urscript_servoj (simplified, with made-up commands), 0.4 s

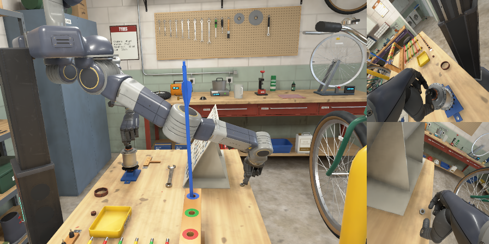R joints 56 64 -89 31 117 -61 -72, 547 -421 889, -11 16 -98, 82 57 0, 15, tips 17 26 106, 17 68 107, 6 43 74, -10 40 66, -22 39 59. L joints 20 91 -117 109 118 -42 -66, 253 -15 1014, 2 0 -100, 68 73 1, 6, tips 16 -31 107, 18 -61 108, 6 -44 64, -10 -42 58, -22 -41 52. Torso joints 713. Base. Camera -221 -1005 1393, 60 76 -26, 78 -63 -3
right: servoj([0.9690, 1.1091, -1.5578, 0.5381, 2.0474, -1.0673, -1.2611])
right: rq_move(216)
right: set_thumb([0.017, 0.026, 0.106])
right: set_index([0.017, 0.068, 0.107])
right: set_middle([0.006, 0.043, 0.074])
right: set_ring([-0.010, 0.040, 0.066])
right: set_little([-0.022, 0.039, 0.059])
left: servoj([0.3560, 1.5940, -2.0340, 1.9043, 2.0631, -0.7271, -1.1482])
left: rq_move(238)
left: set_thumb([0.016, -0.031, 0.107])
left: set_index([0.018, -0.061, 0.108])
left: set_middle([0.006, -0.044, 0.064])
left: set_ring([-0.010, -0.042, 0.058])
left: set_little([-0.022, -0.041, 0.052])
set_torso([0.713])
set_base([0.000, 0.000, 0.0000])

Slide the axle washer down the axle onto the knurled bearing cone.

right: servoj([0.9742, 1.1132, -1.5599, 0.5484, 2.0457, -1.0680, -1.2534])
right: rq_move(217)
right: set_little([-0.021, 0.039, 0.059])
left: servoj([0.3503, 1.5857, -2.0506, 1.8952, 2.0605, -0.7146, -1.1587])
left: rq_move(255)
left: set_thumb([0.016, -0.034, 0.105])
left: set_index([0.019, -0.055, 0.105])
left: set_ring([-0.010, -0.042, 0.057])
left: set_little([-0.021, -0.042, 0.052])
set_torso([0.711])
set_base([0.000, 0.000, 0.0003])
